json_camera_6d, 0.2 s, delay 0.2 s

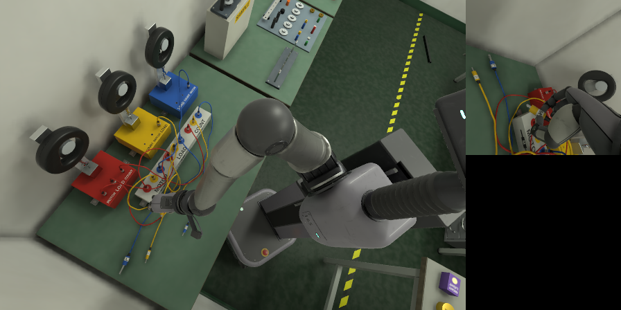R -221 162 697, -30 23 93, -95 -9 -28, 2, tips 15 28 90, 16 47 91, 5 38 53, -9 36 47. Base. Camera 891, 17 -35 -92
{"arm": {"position": [-0.221, 0.162, 0.697], "rotation": [-0.022, 0.969, -0.246, -0.954, -0.094, -0.283], "gripper": 0.002, "thumb": [0.015, 0.028, 0.090], "index": [0.016, 0.047, 0.091], "middle": [0.005, 0.038, 0.053], "ring": [-0.009, 0.036, 0.047]}, "base": [0.000, 0.000, 0.000]}

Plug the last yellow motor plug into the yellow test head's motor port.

{"arm": {"position": [-0.268, 0.054, 0.688], "rotation": [-0.061, 0.990, 0.130, -0.941, -0.014, -0.339], "gripper": 0.000, "thumb": [0.016, 0.036, 0.086], "index": [0.017, 0.040, 0.087], "middle": [0.005, 0.038, 0.053], "ring": [-0.009, 0.036, 0.048]}, "base": [0.000, 0.000, 0.000]}
